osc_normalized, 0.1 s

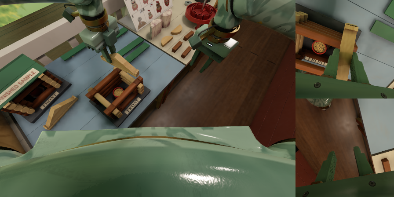R 396 -200 1012, 0 -1 -100, 76 65 -1, 36. L 443 134 1016, 0 1 -100, 85 -52 0, 22. Base. Camera 133 -2 1325, 39 -1 -92, -3 -100 0

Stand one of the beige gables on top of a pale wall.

[0.000, 0.000, 0.000, 0.000, 0.000, 0.000, 0.35, -0.026, -0.050, -0.027, -0.004, 0.000, -0.067, 1.00, 0.000, 0.000, 0.000]
